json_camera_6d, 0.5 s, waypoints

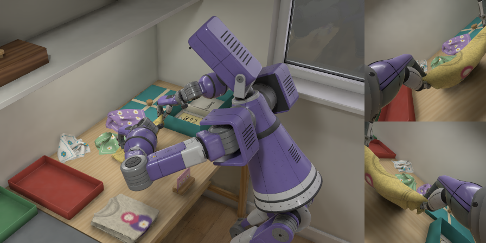R -97 -21 2075, -23 76 61, -91 -39 14, 0, tips 16 39 125, 22 53 126, 3 46 125, -12 47 121. L -233 98 1896, -18 71 68, 69 58 -42, 0, tips 15 -37 125, 21 -53 126, 4 -50 126, -13 -47 121. Base. Camera 1281, 0 -83 -55
{"right": {"position": [-0.097, -0.021, 2.075], "rotation": [-0.345, 0.522, -0.780, -0.909, -0.392, 0.139], "gripper": 0.000, "thumb": [0.016, 0.039, 0.125], "index": [0.022, 0.053, 0.126], "middle": [0.003, 0.046, 0.125], "ring": [-0.012, 0.047, 0.121]}, "left": {"position": [-0.233, 0.098, 1.896], "rotation": [0.699, -0.397, 0.596, 0.693, 0.584, -0.424], "gripper": 0.000, "thumb": [0.015, -0.037, 0.125], "index": [0.021, -0.053, 0.126], "middle": [0.004, -0.050, 0.126], "ring": [-0.013, -0.047, 0.121]}, "base": [0.000, 0.000, 0.000]}

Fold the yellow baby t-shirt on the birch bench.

{"right": {"position": [-0.031, 0.063, 2.081], "rotation": [-0.346, 0.519, -0.782, -0.935, -0.262, 0.240], "gripper": 0.000, "thumb": [0.019, 0.076, 0.107], "index": [0.018, 0.030, 0.115], "middle": [0.006, 0.037, 0.120], "ring": [-0.012, 0.047, 0.122]}, "left": {"position": [-0.168, 0.183, 1.902], "rotation": [0.698, -0.397, 0.596, 0.714, 0.454, -0.533], "gripper": 0.000, "thumb": [0.019, -0.074, 0.108], "index": [0.019, -0.029, 0.115], "middle": [0.005, -0.040, 0.120], "ring": [-0.013, -0.047, 0.121]}, "base": [0.000, 0.000, 0.000]}
